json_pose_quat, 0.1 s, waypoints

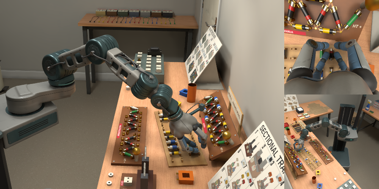R 388 -650 56, 41 -41 -82, -91 -10 -40, 28, tips 0 -24 157, 23 0 157, 0 24 158, -24 0 157. Base. Camera -587 -1161 794, 70 57 -44, 64 -77 1
{"arm": {"position": [0.388, -0.650, 0.056], "rotation": [0.001, 0.677, -0.672, 0.301], "gripper": 0.028, "thumb": [0.000, -0.024, 0.157], "index": [0.023, 0.000, 0.157], "middle": [0.000, 0.024, 0.158], "ring": [-0.024, 0.000, 0.157]}, "base": [0.000, 0.000, 0.000]}

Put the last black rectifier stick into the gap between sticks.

{"arm": {"position": [0.387, -0.649, 0.042], "thumb": [0.000, -0.024, 0.158], "index": [0.024, 0.000, 0.158], "ring": [-0.024, 0.000, 0.158]}}
